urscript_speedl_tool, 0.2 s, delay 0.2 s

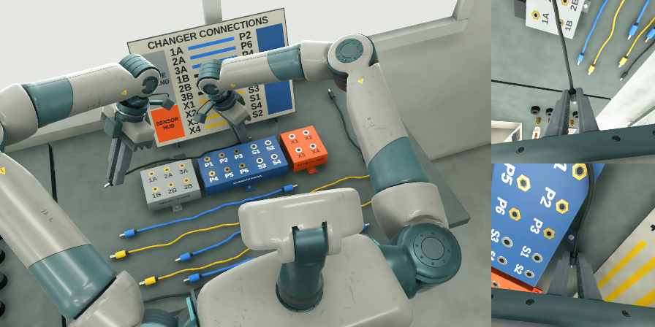R -46 1032 875, 24 97 6, -62 10 78, 13. L -329 866 628, -35 88 -33, 68 0 -74, 13. Base. Camera 1053, -3 80 60, 100 4 0

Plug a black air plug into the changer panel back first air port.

speedl(in_tool([-0.036, -0.024, -0.195, -0.01, 0.22, 0.04]), a=5) # right
rq_move(255) # right
speedl(in_tool([0.025, 0.008, 0.014, -0.03, 0.96, 0.07]), a=5) # left
rq_move(255) # left
set_base([0.000, 0.000, 0.00])
